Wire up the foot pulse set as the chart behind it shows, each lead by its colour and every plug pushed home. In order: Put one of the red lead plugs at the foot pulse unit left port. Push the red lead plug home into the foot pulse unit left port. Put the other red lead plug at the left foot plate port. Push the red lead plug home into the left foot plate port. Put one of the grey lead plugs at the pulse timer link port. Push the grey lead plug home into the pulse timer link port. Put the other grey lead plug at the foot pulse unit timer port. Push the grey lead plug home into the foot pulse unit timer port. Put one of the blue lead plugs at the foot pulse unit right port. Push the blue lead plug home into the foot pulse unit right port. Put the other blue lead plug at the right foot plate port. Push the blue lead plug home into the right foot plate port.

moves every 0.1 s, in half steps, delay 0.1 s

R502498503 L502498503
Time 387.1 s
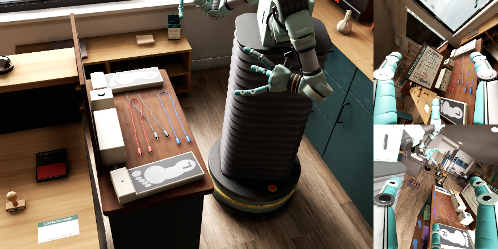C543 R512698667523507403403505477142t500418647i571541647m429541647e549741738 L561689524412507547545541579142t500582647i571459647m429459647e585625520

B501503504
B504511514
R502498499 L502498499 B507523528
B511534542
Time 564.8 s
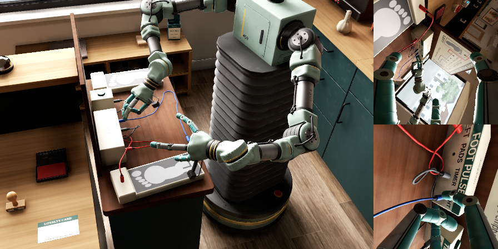C543 R453764546446569452420440503033t500528602i520511647m480511646e473694637 L500721472419528551442458431142t500582647i571459647m429459647e606721478

R580462498512440513500
R584470492512436513500
R586474488512434513500
R585480487512434513500
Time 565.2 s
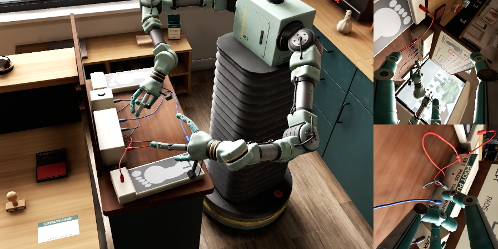C543 R465759545457569442428435477033t500528602i520511647m480511646e472687640 L500721472419528551442458431142t500582647i571459647m429459647e606722478

R586484486512434513500e504456485
R584486482511434514500e507452472
R586490481511434514500
R584492480512434516500
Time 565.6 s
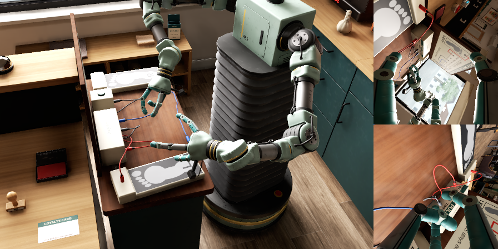C543 R478756542474570434446432450033t500528602i520511647m480511646e472680639 L500721472419528551442457431142t500582647i571459647m429459647e606722478

R584494480514434515500
R584498480514434515500
R582500479512434513500
R580502478512434513500
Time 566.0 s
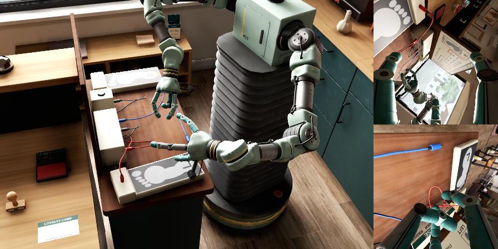C543 R492756539491573433473433431033t500528602i520511647m480511646e474672632 L500721472419528551442458431142t500582647i571459647m429459647e606721478

R578504477512434513500
R572508479512438513500
R564514482510444513500
R552518486507456510500
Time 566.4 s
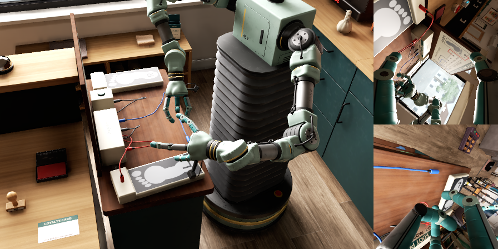C543 R505757535509578438505437422033t500528602i520511647m480511646e480663620 L500721472419528551442458431142t500582647i571459647m429459647e606721478

R538522491505470506500
R525516496504482505500
hold
hold
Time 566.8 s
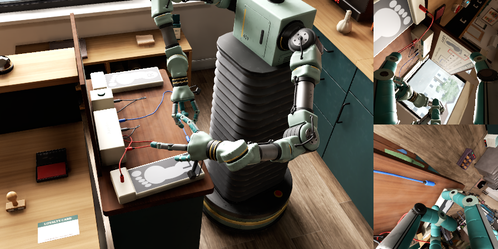C543 R512760533517581443523441423033t500528602i520511647m480511646e486660611 L500721472419528551442458431142t500582647i571459647m429459647e606721478

R502498503500500500500
hold
hold
R502508503
R502520503
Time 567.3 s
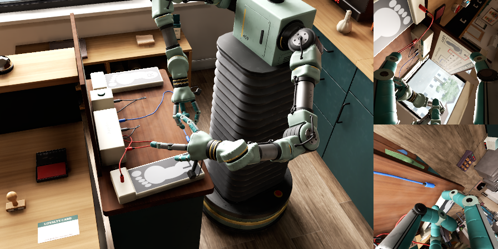C543 R512761533518581444524441423033t500528602i520511647m480511646e486660610 L500721472419528551442457431142t500582647i571459647m429459647e606721478

R502538503
R502550503
R502560503
R502560503500502500500
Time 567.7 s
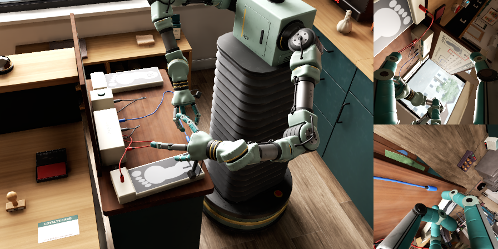C543 R513765533518581444524441423033t500528602i520511647m480511646e485665609 L500721472419528551442458431142t500582647i571459647m429459647e606721478

R502550503
R502538503
hold
R502510503
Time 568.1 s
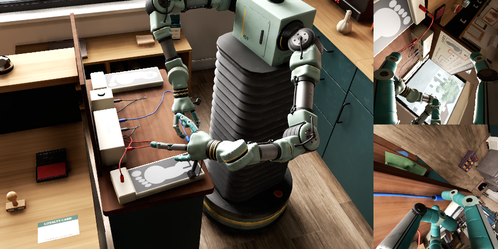C543 R513774533518581444524441423033t500528602i520511647m480511646e483674609 L500721472419528551442458431142t500582647i571459647m429459647e606721478

hold
hold
hold
R500498503i493496501m507497501
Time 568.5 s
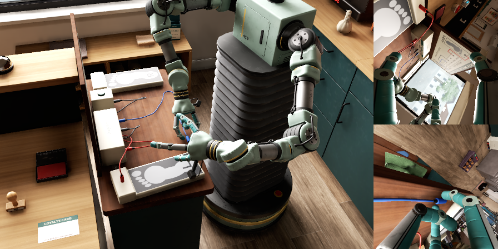C543 R513776533517581444524441423033t500528602i520511647m480511646e483676609 L500721472419528551442457431142t500582647i571459647m429459647e606721478

Ri486492493m515492493
Ri486492493
Ri486492492m514492492
Ri485494491m514494491
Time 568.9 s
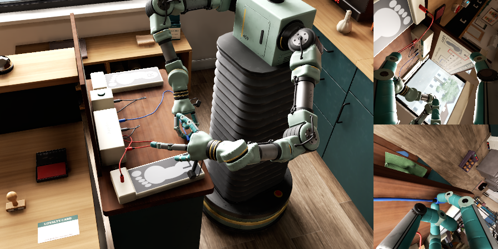C543 R513776533517581444523441423019t500528602i512505643m489505643e483676609 L500721472419528551442458431142t500582647i571459647m429459647e606721478

Ri485496491m515496491
hold
Ri486498492m515498492
Rt500500498
Rt500500497
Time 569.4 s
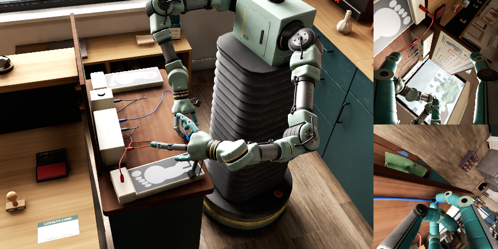C543 R513776532517581444523441423018t500528601i511503643m489503642e483676609 L500721472419528551442458431142t500582647i571459647m429459647e606721478

hold
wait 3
Re498508501
Re495518506
Re489526516
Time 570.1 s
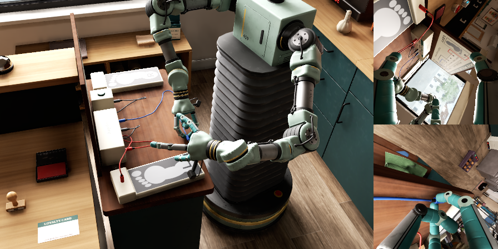C543 R513776533517581444523441423018t500528599i511503642m489503642e483676609 L500721472419528551442457431142t500582647i571459647m429459647e606721478

Re487532520
Re487534522
Re483546530
Re484554532
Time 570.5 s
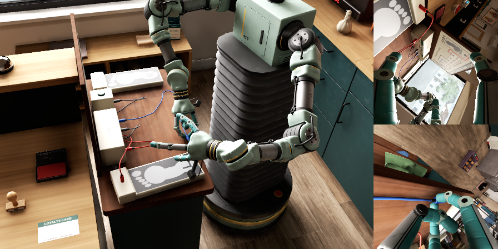C543 R513776532517581444523441423018t500528599i511503642m489503642e481680613 L500721472419528551442457431142t500582647i571459647m429459647e606721478

Re483564540
Re485570541
Re490578540
R502498503e493588545
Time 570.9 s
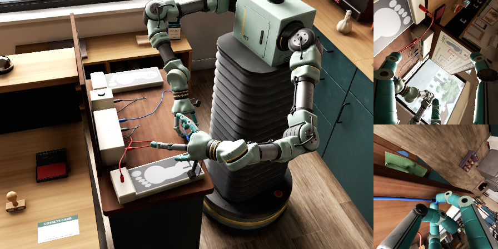C543 R513776532517581444523441423018t500528599i511503642m489503642e478689619 L500721472419528551442458431142t500582647i571459647m429459647e606722478

Re499594543
Re505598541
Re511598539
Re518600534
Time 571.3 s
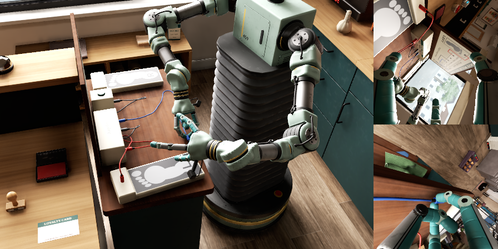C543 R513776532517581444524441423018t500528600i511503642m489503642e477703626 L500721472419528551442457431142t500582647i571459647m429459647e606721478

Re525602531
Re532602526
Re538600521
Re545600517
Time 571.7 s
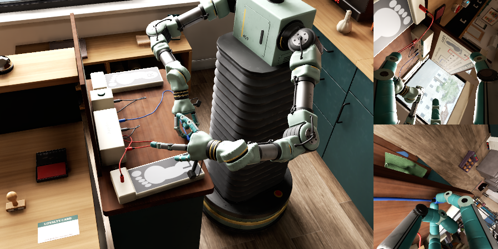C543 R513776532518581444524441423018t500528599i511503642m489503642e480718632 L500721472419528551442458431142t500582647i571459647m429459647e606721478

R501490504e541582512
R499468506500500500500e522542503
R495438506501498502500
R487400512504496505500
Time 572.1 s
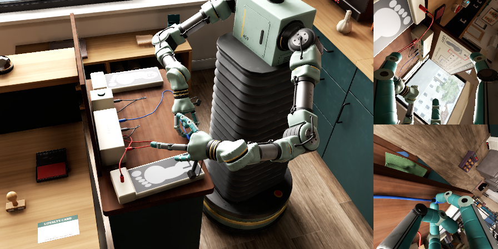C543 R513774533518581444524441422018t500528599i511503642m489503642e486731634 L500721472419528551442458431142t500582647i571459647m429459647e606721478

R474374522507492512500
R456360535513486520500
R440362547520480527500
R427372559525474534500
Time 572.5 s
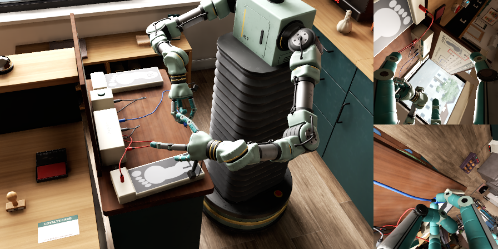C543 R508756536514584448531446421018t500528599i511503642m489503642e480720633 L500721472419528551442458431142t500582647i571459647m429459647e606721478

R416388568529470539500
R408406574530470540500
R401422578531468542500
R398436581531468542500e487414527
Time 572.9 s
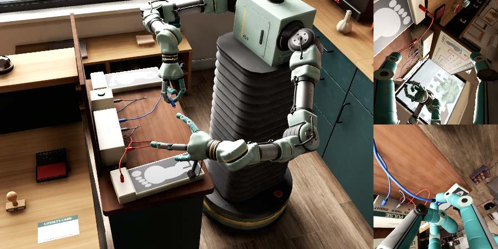C543 R495739546503593462552466421018t500528599i511503642m489503642e474697635 L500721472419528551442458431142t500582647i571459647m429459647e606721478

R395448583532468543500e491434529
R393460584532468543500
R392468586532468543500
R391480588532468543500
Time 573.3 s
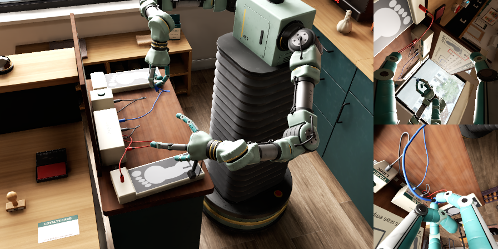C543 R478731559486596477570493429018t500528600i511503642m489503642e472685640 L500720472419528551442457431142t500582647i571459647m429459647e606722478

R391488588533468545500
R390494590533468545500
R390500590533468545500
R391508588532468543500
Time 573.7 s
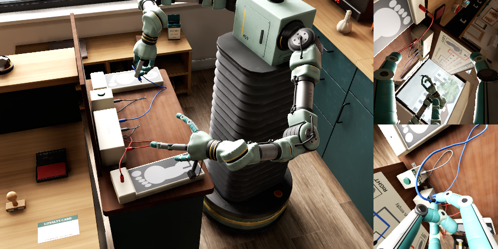C543 R460730573466594490579522443018t500528599i511503642m489503642e471681647 L500721472419528551442458431142t500582647i571459647m429459647e606721478

R391514588532468543500e499544558 Le492498499
R391520588531468545500
R391528588531468545500
R394536589531468545500
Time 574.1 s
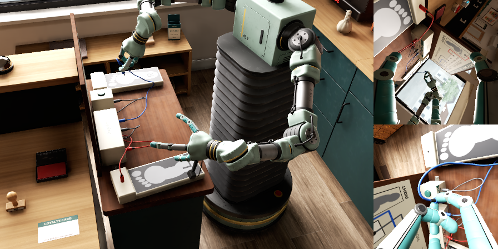C543 R442732586447585498579549463018t500528599i511503642m489503642e471686657 L500721472419528551442458431142t500582647i571459647m429459647e606721478

R396544588531468545500
R397552586531468545500
R404562582529470543500
R415574573526472538500
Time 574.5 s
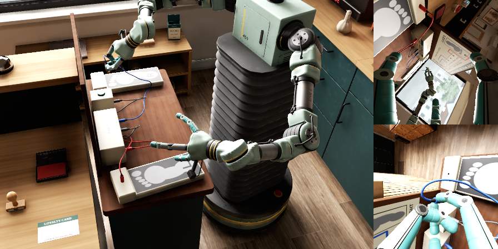C543 R425739599429570500570570486018t500528599i511503642m489503642e472695668 L500721472419528551442458431142t500582647i571459647m429459647e606721478

R431578559523478530500
R454576542
R474562525507492510500
R488540514
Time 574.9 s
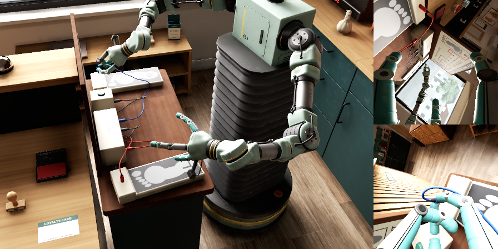C543 R413751608419559499559581502018t500528599i511503642m489503642e475703677 L500721472419528551442457431142t500582647i571459647m429459647e606721478

R495518506500498503500
hold
hold
hold
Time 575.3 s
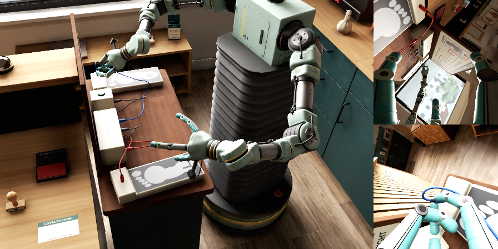C543 R412754609418558498558582503018t500528600i511503642m489503642e476706678 L500721472419528551442457431142t500582647i571459647m429459647e606721478

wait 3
R503498500
hold
hold
R502500499499500498500
R502502499496500498500
R502506499
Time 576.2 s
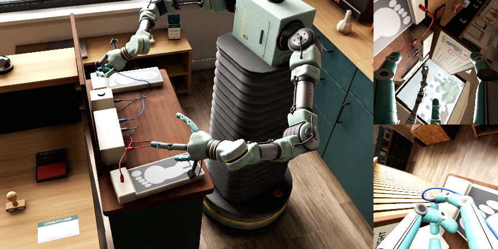C543 R412755609418558498558582503018t500528600i511503642m489503642e476706677 L500721472419528551442457431142t500582647i571459647m429459647e606721478

R503508500
R501510502
R503510500
R501512502
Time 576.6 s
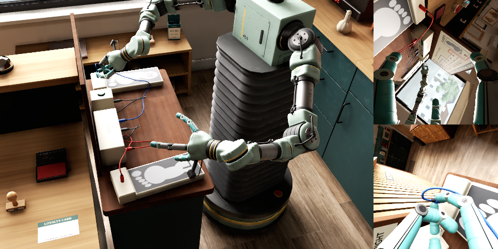C543 R412756608419558497558581501018t500528599i511503642m489503642e476707677 L500721472419528551442457431142t500582647i571459647m429459647e606721478

R504512502
R502512503
R504512502
R503514500
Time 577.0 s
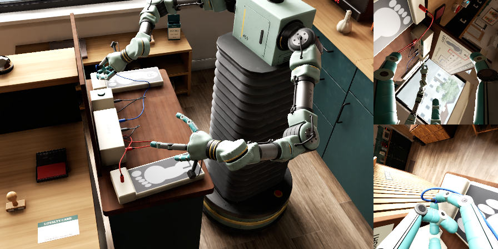C543 R412758609419558497558581501018t500528599i512501642m489502642e476708677 L500721472419528551442457431142t500582647i571459647m429459647e606721478

R503516500
hold
hold
R500502503
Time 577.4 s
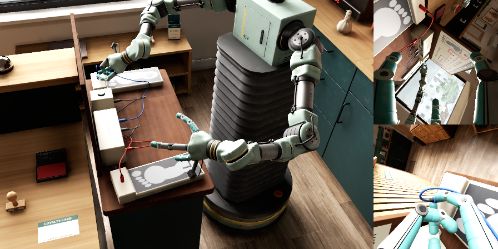C543 R413759608418558497558582501018t500528600i512499641m490500641e477709677 L500721472419528551442457431142t500582647i571459647m429459647e606721478

R500496503
hold
hold
hold
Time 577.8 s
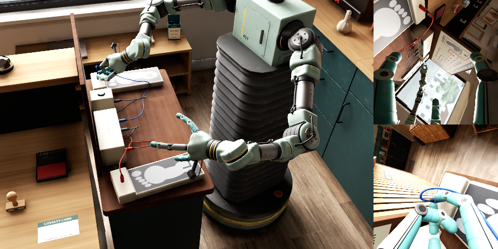C543 R412759608419558497558581502018t500528599i512500641m490500641e477708677 L500721472419528551442458431142t500582647i571459647m429459647e606721478

hold
Rt500500502i504503499m495504500
Rt500500503i507504499m493504499
Rt500500502
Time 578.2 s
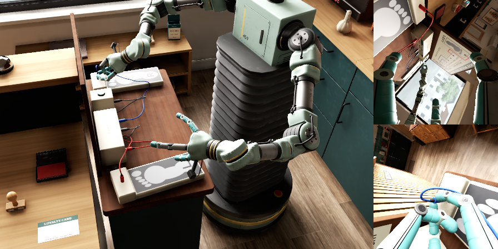C543 R412759608419558497558581502020t500528601i513501641m488502641e477708677 L500721472419528551442457431142t500582647i571459647m429459647e606721478

Rt500500498i507503498m493503498
Ri506505501m492505502
Ri502505504m497505504
Ri496503503m503503503
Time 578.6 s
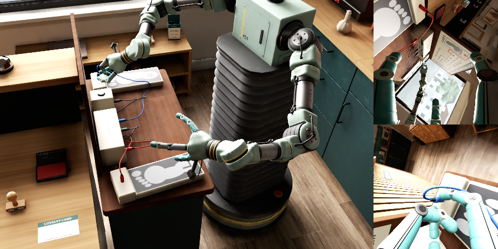C543 R412759608419558497558581502032t500528600i521506640m479507641e477708677 L500721472419528551442458431142t500582647i571459647m429459647e606721478

Ri495502502m505501502
Rt500500501i497502502m502501502
Rt500500502i500502503m500501503
Rt500500502i501501503
Rt500500502
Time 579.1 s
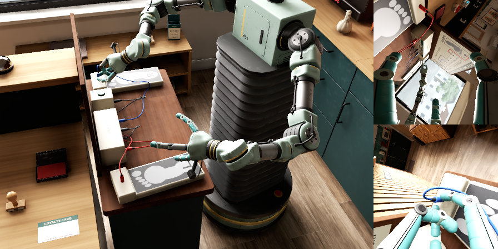C543 R412759608419558497558581502030t500528601i518510645m482510646e477708677 L500721472419528551442458431142t500582647i571459647m429459647e606721478

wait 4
R504486505
R503474508
R504468509
R503468508
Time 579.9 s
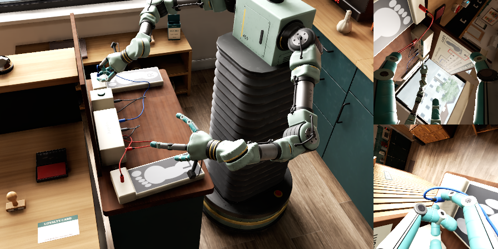C543 R412758609419558497558581502030t500528602i518510646m482510646e477708678 L500721472419528551442458431142t500582647i571459647m429459647e606721478

R502478506
R501486504
hold
hold
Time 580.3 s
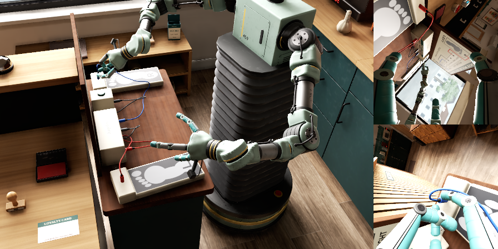C543 R413755609419558497558581501030t500528602i518510646m482510646e476706679 L500721472419528551442457431142t500582647i571459647m429459647e606721478

hold
hold
Ri493496501m507497501
hold
Ri493496500m507496500
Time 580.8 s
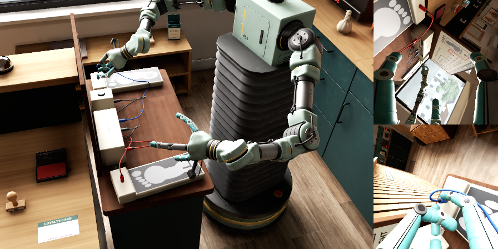C543 R413754610419558497558581501027t500528602i515509647m484509647e476706679 L500721472419528551442457431142t500582647i571459647m429459647e606721478

Ri495497499m506497499
hold
hold
Ri496499499m503498499
